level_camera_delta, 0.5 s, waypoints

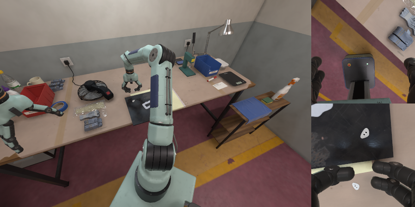R -196 646 735, -4 100 -4, -99 -4 -16, 29, tips 0 -26 158, 15 24 160, -15 25 160. L -503 438 252, 0 100 0, 41 0 91, 152, tips 0 92 177, 15 -91 178, -15 -91 178. Camera 705, 0 74 67, 100 0 0

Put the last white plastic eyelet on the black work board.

R495501554500448506500t500500500i500500500m500500500 L500500500
